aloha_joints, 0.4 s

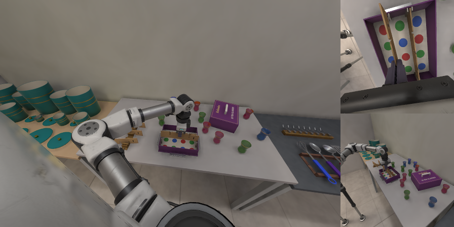R joints -83 96 90 115 86 89 -144, 638 197 108, -2 4 -100, 93 37 0, 2. Torso joints 630. Base. Camera 244 41 630, 66 37 -65, 49 -87 0
[-1.446, 1.669, 1.578, 2.014, 1.509, 1.560, -2.514, 0.02, 0.630, 0.000, 0.000, 0.000]

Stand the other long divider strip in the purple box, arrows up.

[-1.446, 1.657, 1.594, 2.017, 1.525, 1.546, -2.517, 0.00, 0.630, 0.000, 0.000, 0.000]
